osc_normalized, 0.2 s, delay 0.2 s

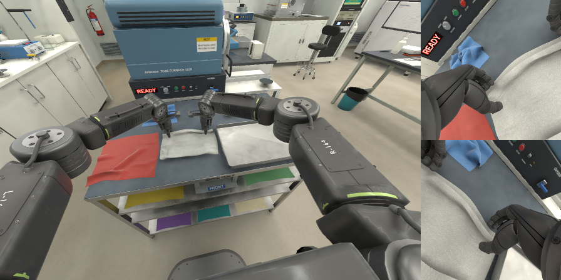R 658 -88 27, -20 0 -98, 98 0 -20, 40, tips 13 13 104, 18 65 105, 3 66 105, -10 66 102, -23 68 92. L 670 87 27, -21 0 -98, -98 1 21, 40, tips 12 -14 104, 18 -66 105, 3 -66 105, -11 -66 102, -23 -67 92. Base. Camera 134 -15 504, 68 -13 -72, -19 -98 0

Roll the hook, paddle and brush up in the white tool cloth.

[-0.010, -0.003, -0.027, 0.000, 0.000, 0.000, 0.01, 0.000, 0.000, 0.000, 0.000, 0.000, 0.000, 0.000, 0.000, 0.000, 0.000, 0.000, 0.000, 0.000, 0.000, 0.000, -0.006, 0.005, -0.023, 0.000, 0.000, 0.000, 0.02, 0.000, 0.000, 0.000, 0.000, 0.000, 0.000, 0.000, 0.000, 0.000, 0.000, 0.000, 0.000, 0.000, 0.000, 0.000, 0.000, 0.000, 0.000]
